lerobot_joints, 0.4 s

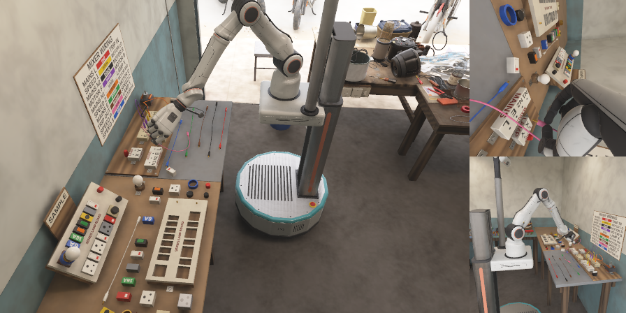R joints -28 34 112 -16 -29 -40, 685 343 133, 74 -8 -67, 10 99 -1, 0, tips 24 54 155, 28 77 158, 9 64 88, -15 61 80, -31 60 72. Torso joints 584. Base. Camera 201 1439 1132, 6 -70 -71, -100 -8 0
{"j1.pos": -27.8, "j2.pos": 33.9, "j3.pos": 112.2, "j4.pos": -16.3, "j5.pos": -28.7, "j6.pos": -39.7, "grip.pos": 0, "thumb_x.pos": 24.0, "thumb_y.pos": 54.0, "thumb_z.pos": 155.2, "index_x.pos": 27.5, "index_y.pos": 77.3, "index_z.pos": 157.7, "middle_x.pos": 9.2, "middle_y.pos": 63.8, "middle_z.pos": 88.4, "ring_x.pos": -14.6, "ring_y.pos": 61.2, "ring_z.pos": 79.6, "little_x.pos": -31.4, "little_y.pos": 59.5, "little_z.pos": 72.2, "t1.pos": 583.7, "forward.pos": 0.0, "left.pos": 0.0, "turn_left.pos": 0.0}

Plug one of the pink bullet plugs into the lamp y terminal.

{"j1.pos": -21.2, "j2.pos": 47.0, "j3.pos": 92.6, "j4.pos": -47.5, "j5.pos": -28.6, "j6.pos": -15.8, "grip.pos": 0, "thumb_x.pos": 26.9, "thumb_y.pos": 69.0, "thumb_z.pos": 147.2, "index_x.pos": 29.2, "index_y.pos": 62.2, "index_z.pos": 148.5, "middle_x.pos": 9.2, "middle_y.pos": 63.8, "middle_z.pos": 88.3, "ring_x.pos": -14.9, "ring_y.pos": 61.6, "ring_z.pos": 79.1, "little_x.pos": -30.7, "little_y.pos": 59.4, "little_z.pos": 72.3, "t1.pos": 583.7, "forward.pos": 0.0, "left.pos": -0.1, "turn_left.pos": 0.0}
